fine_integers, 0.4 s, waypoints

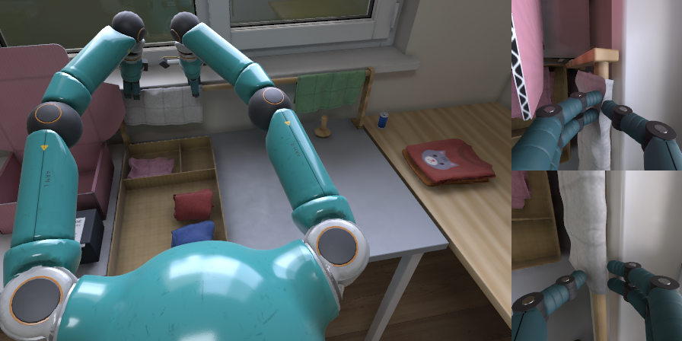R 752 -40 221, 45 -2 -89, 89 -1 46, 24, tips 0 -21 146, 12 20 147, -12 20 147. L 746 138 227, 40 18 -90, 92 -8 39, 0, tips 0 14 144, 12 -2 146, -12 -5 146. Base. Camera -224 -28 721, 74 -15 -65, -20 -98 0
75151,-4029,22058,19648,19363,4494,2414,0,-2112,14587,1152,2008,14655,-1151,2016,14663,74573,13759,22660,21040,20264,6401,0,0,1374,14375,1151,-203,14611,-1152,-457,14619,0,0,0

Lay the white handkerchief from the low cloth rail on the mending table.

75257,-4091,21992,19637,19338,4493,1515,0,-1600,14555,1151,1708,14655,-1151,1572,14687,74809,13775,22440,21035,20258,6415,0,0,1224,14321,1152,144,14482,-1152,40,14443,1,12,0
